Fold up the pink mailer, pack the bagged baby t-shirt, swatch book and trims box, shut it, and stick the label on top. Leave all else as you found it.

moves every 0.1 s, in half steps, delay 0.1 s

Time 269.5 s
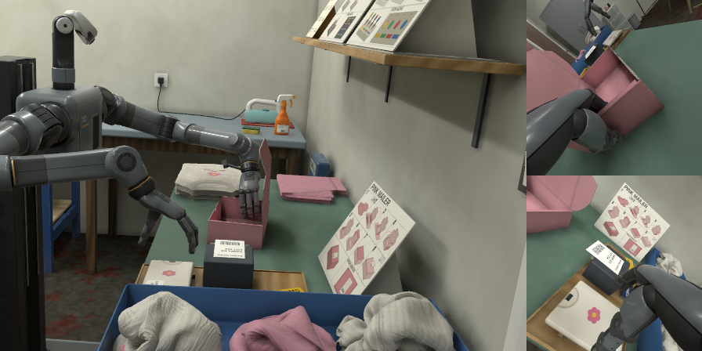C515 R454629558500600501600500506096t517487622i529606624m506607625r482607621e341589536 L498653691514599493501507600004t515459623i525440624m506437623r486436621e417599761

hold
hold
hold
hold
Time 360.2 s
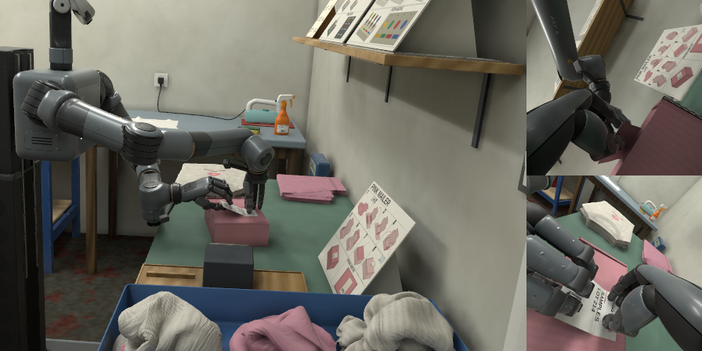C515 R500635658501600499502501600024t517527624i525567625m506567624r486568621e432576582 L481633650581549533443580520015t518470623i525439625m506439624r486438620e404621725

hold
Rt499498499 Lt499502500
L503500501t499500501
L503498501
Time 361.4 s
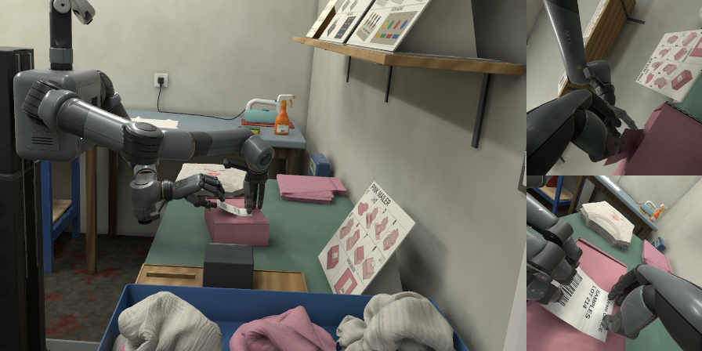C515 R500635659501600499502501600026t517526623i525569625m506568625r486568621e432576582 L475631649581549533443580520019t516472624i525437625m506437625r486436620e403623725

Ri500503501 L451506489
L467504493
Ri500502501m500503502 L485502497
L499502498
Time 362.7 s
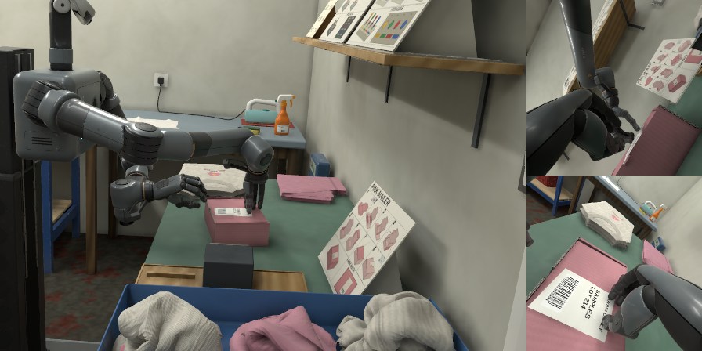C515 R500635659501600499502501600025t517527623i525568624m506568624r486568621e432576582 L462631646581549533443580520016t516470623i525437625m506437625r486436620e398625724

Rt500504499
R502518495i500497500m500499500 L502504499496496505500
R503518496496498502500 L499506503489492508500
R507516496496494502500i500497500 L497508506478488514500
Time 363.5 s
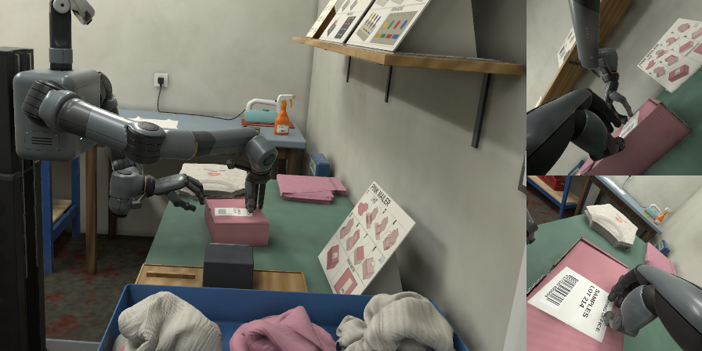C515 R501635659500600499497501600017t518532622i525565624m506565624r486568621e433576586 L459634647568568529431572493016t516470623i525437625m506437625r486436620e392629719

R514516497497494499500t499497501 L506540508477486517500
Ri500502501 L510548506487492509500
R509516495t499497500 L511546503
R507516496498500501500 L510534502
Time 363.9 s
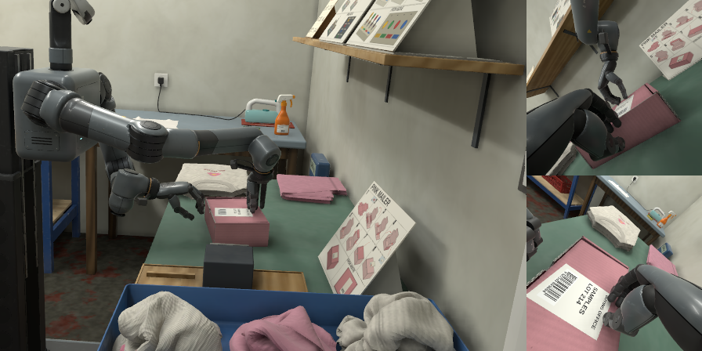C515 R502635660501600499492502600018t518530623i525564624m506565624r486568621e434576589 L459642648555581521424559472016t516470623i525437625m506437625r486436620e386631716

Ri500503501
hold
hold
R501516493t500499500 L510508502
R494516492497504499500 L515512503
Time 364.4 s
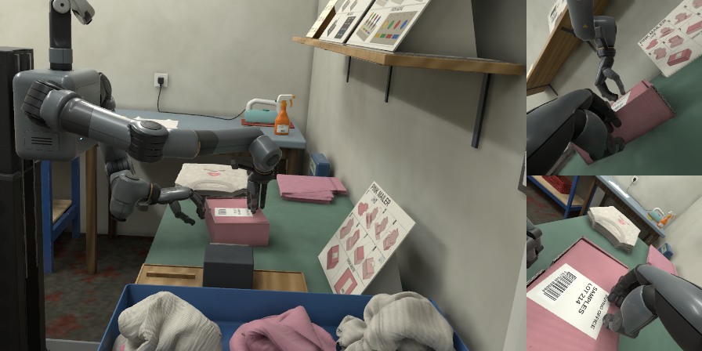C515 R503635660500600499492501600021t517528623i525564624m506565624r486568621e434576589 L459645648556580521425559472016t516470623i525437625m506437625r486436620e386631716

R483518489496510502500 L517514502
R467518484496512502500t500499500i500504501m500502501 L512510501
R457518482498510501500 L506506499
R468518487498506501500i500505501m500502501
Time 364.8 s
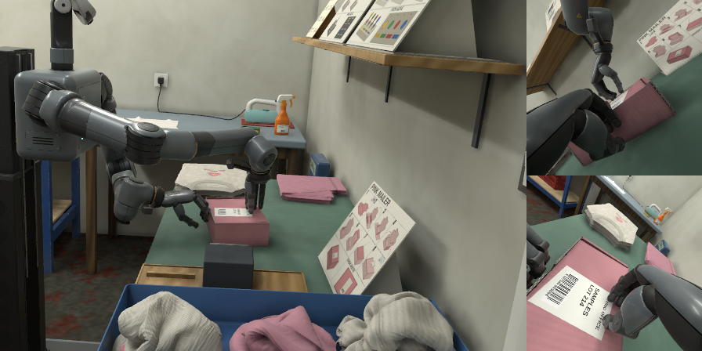C515 R500635658501600498498502600022t517527623i525564624m506566624r486568621e432576583 L462648649555581521424559472016t516470623i525437625m506437625r486436620e387631716

R503500501500500500500i500504501 L502500499m500496501
Lm500493502
R505502502m500499500 L504502503m500494502
Ri500499500 Lm500495502
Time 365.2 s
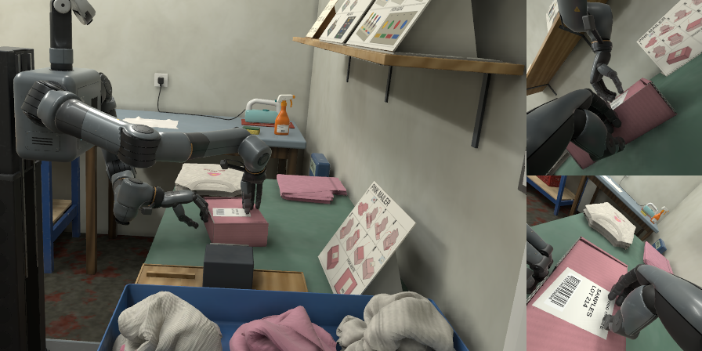C515 R498635657502600499500501600026t517526623i525569625m506569625r486568621e431577580 L462648649556580521425560472015t516470623i525437625m506439624r486436620e387631716

Rm500499500
Ri500499500
R486510496498500501500
R467518493496504505500 L503502501498500501500
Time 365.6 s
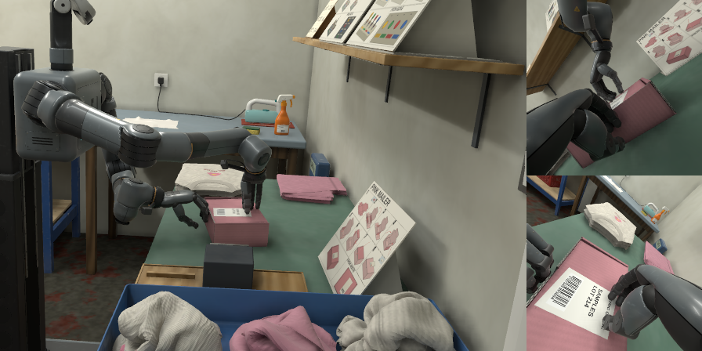C515 R498635657502600499500501600025t517526623i525568625m506568625r486568621e431577580 L462648649555581521424559472017t516470623i525437625m506436625r486436620e386631716

R453520488
R444520489 Lm500497500
R443520490
R443518491m500502501e478498462 Lm500498500
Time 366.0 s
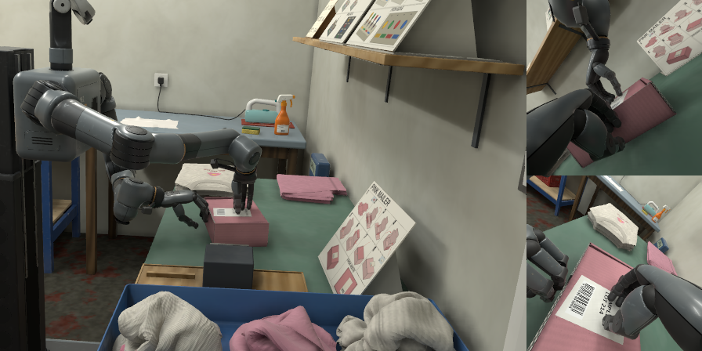C515 R490635656501600498502502600023t517526623i525566624m506566624r486568621e428577573 L462648649555581520424559472017t516470623i525437625m506436625r486436620e386631716

R446512492i500503501e481496467
R453504493m500503501e482494471
R482490496502500504500i500504501e493492486
R519474501505500502500 Lm500498501
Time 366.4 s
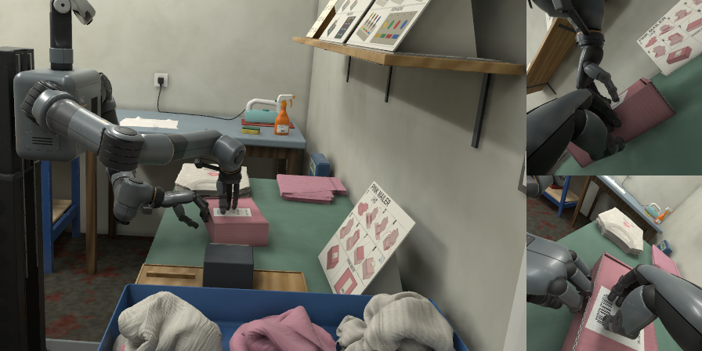C515 R479635654501600498502502600024t517526623i525567625m506567624r486568621e423576565 L462648649555581521424559472016t516470623i525437625m506436624r486436620e386631716

R555474505504500500500i500500499
R574492508504498500500i500499500m500499500
R577504509504500500500i500499500 Lm500500501
R570508508504500500500i500499500
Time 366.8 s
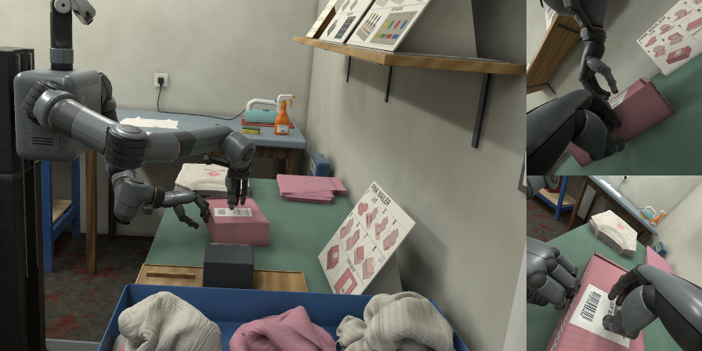C515 R489632655500600502501498600026t517526623i525568625m506569625r486568621e427576570 L462648649555581521424559472017t516470623i525437625m506435625r486436620e386631716

R546516505
R516526501 Lm500501500
R487522498 Lm500501499
R466518495
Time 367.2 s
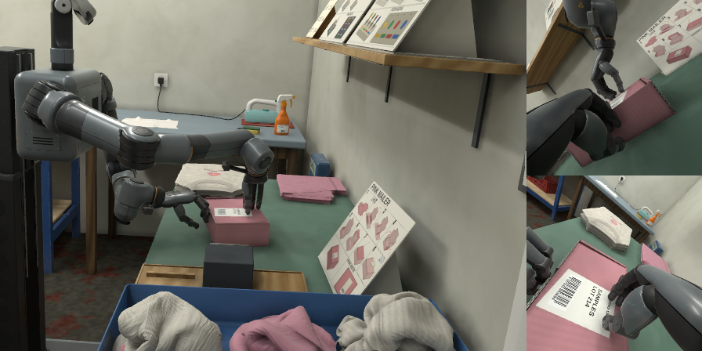C515 R499635657500600504501496600025t517526623i525568625m506568625r486568621e430578579 L463648649555581521424559472017t516470623i525437625m506436626r486436620e386631716

R453518493t501499501e479504459
R445518490t503498501e477500456
R442518492e475500457
R440516493
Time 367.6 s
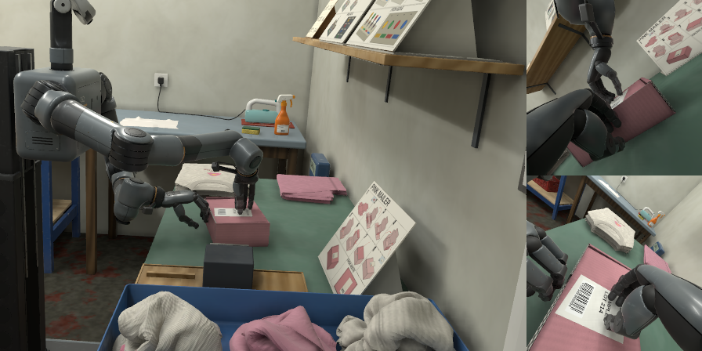C515 R491635656501600504501496600023t514528623i525568625m506567625r486568621e427578572 L462648649555581520424559472016t516470623i525437625m506437625r486436620e386631716

R442514492t504497502
R446508492t505496502
R459490495497500504500
R474466498492500502500
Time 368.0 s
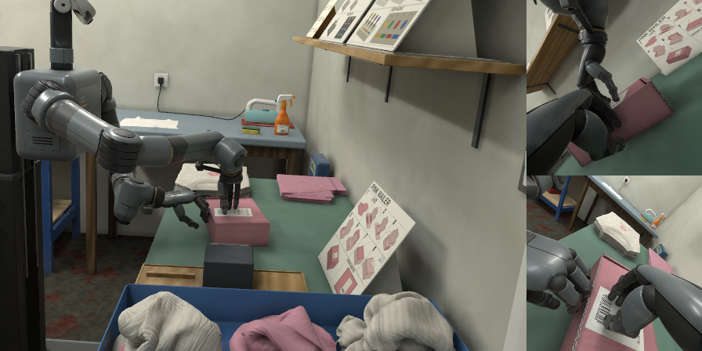C515 R480635654501600503501497600024t516527624i525568625m506567625r486568621e422577564 L462648649555581520424559472016t516470623i525437625m506437625r486436620e386631716

R489452501491500500500t500500499
R495458503494500501500t498501499
R498476501496500502500
R500492500t498501500
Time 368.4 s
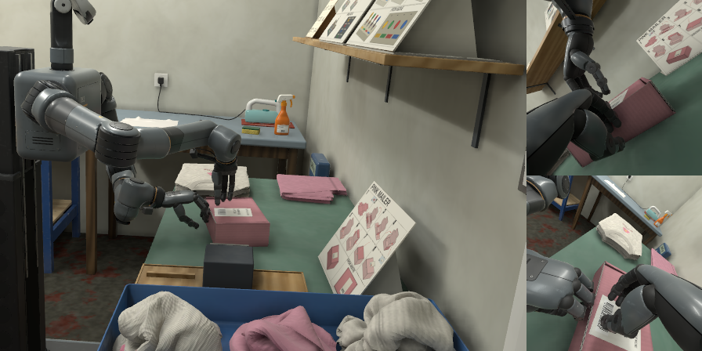C515 R476627654500600498501502600026t519525624i525568625m506568625r486568621e422573562 L463648649555581520424559472016t516470623i525437625m506437625r486436620e386631716

hold
hold
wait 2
L498500501
L496498502
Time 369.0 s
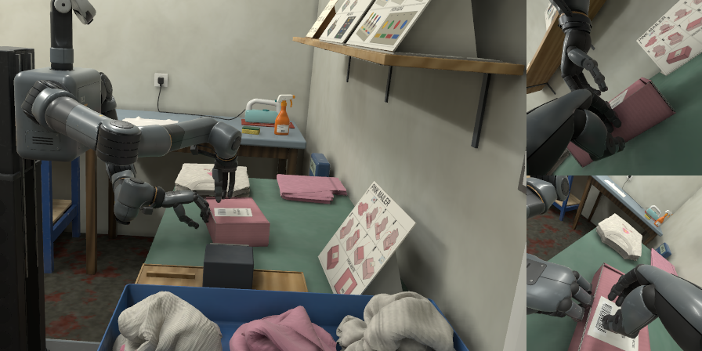C515 R476626654500600497501503600025t517526624i525568625m506568625r486568621e422572563 L463648649555581520424559472016t516470623i525437625m506437625r486436620e386631716

hold
hold
R503498492500502500500t500499500i500501500m500501500 L494490506t500501500i500499500m500499500r500499500
R506498481502504499500t500494500i501506500m500506500r499506500 L488478515t500507500i501493500m500494500r499494501
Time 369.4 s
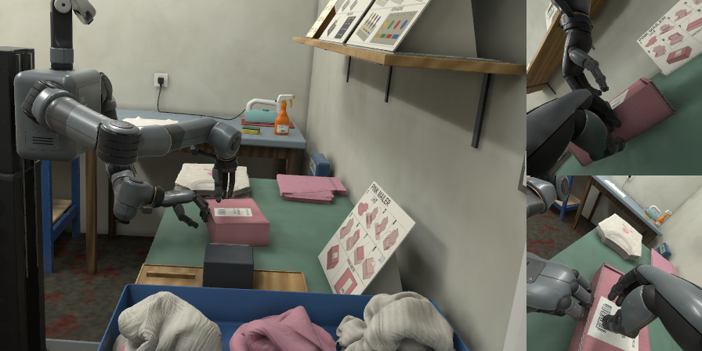C515 R476626654500600497501503600025t517526624i525568625m506568625r486568621e422572563 L462648649555581520424559472016t516470623i525437625m506437625r486436620e386631716

R510496468504508498500t500488500i501511500m500512500r499511500 L485464533500502504500t500512500i501488500m500488500r499489501
R513492457504510500500t500484500i501515500m500514500r499515500e478488471 L486454550498506510500t500516500i502484500m500487500r499489500
R518490448504512500500t500484500i501515500m500515500r499513500 L498452569497510515500t500517500i502483500m500485500r499485500
R518492445506512499500r499510500 L512456582496512522500t500514500i501486500m500486500r499487500e491494568
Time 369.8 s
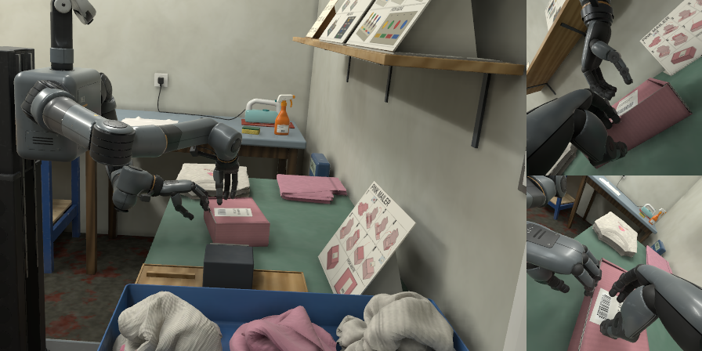C515 R478625647500600500507500600047t517515624i526579625m506579625r485579621e419571558 L459640656552583519421556473039t516481624i526425625m506425625r485426621e384631723

R519494442506512499500 L522460588494514528500r499489500e493488567
R521492441506514499500 L526460592494516531500e493484565
R521492441506514499500 L529462593494516531500e494482557
R518492443506512499500 L527464590495516530500m500499500e498482548
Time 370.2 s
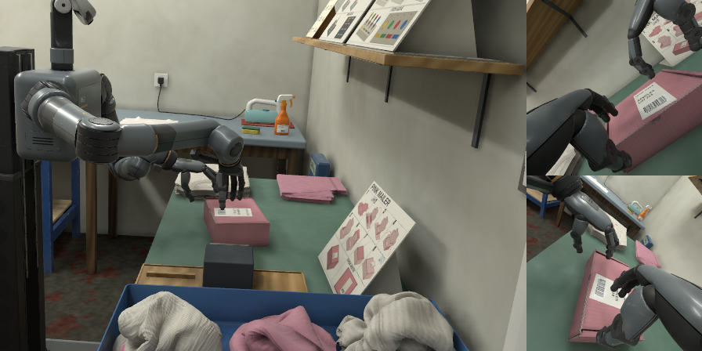C515 R482624636501600504515496599067t517505624i527588625m506588625r484588621e413569552 L462633672538592511411540479066t516494624i527412625m506412625r484413621e382629738

R517492446504512500500 L525464586494516528500e504482541
R517492450504510500500 L522470576495514525500
R513496464504508500500 L516478555498510517500
R508498477 L510486536499506512500
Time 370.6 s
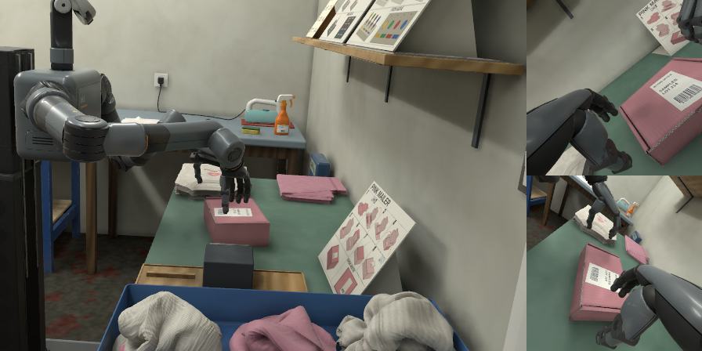C515 R487622623502600509525491596068t516504624i527588625m506589625r484589621e408568548 L468624693516599502402516491067t516495624i527411625m506411625r484411621e382625747

R503498489500502500500 L505492518
hold
L500500500500500500500
hold
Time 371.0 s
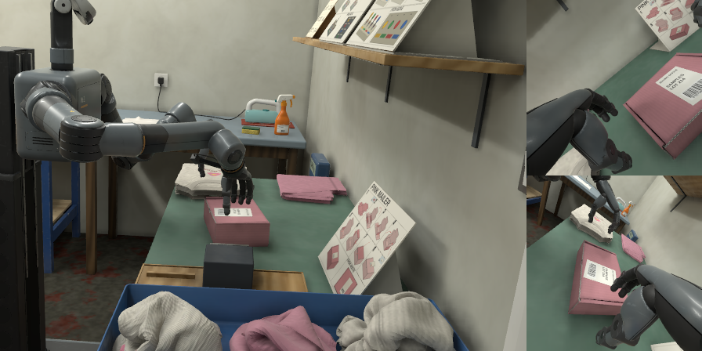C515 R488621620502600510527490596068t516504624i527588625m506589625r484589621e407568547 L469622698510599501401510493067t516495624i527411625m506411625r484411621e383624749

R500500500
hold
hold
hold
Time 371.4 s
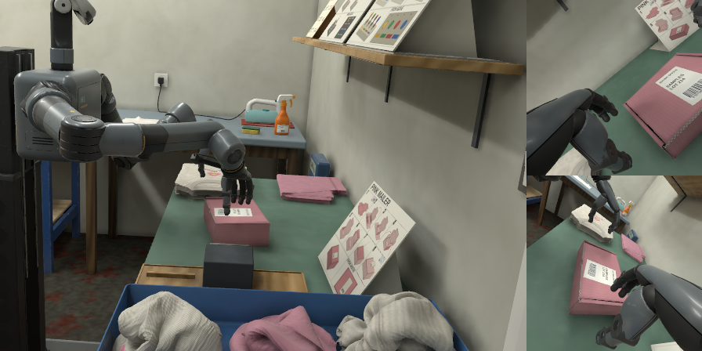C515 R488621620502600510527490596068t516504624i527588625m506589625r484589621e407568547 L469622698510599501401510494067t516495624i527411625m506411625r484411621e383624749

hold
hold
hold
hold
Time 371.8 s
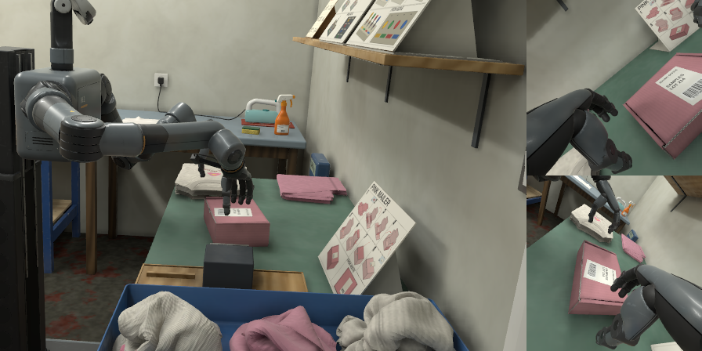C515 R488621620502600510527490596068t516504624i527588625m506589625r484589621e407568547 L469622698510599501401510494067t516495624i527411625m506411625r484411621e383624749

done
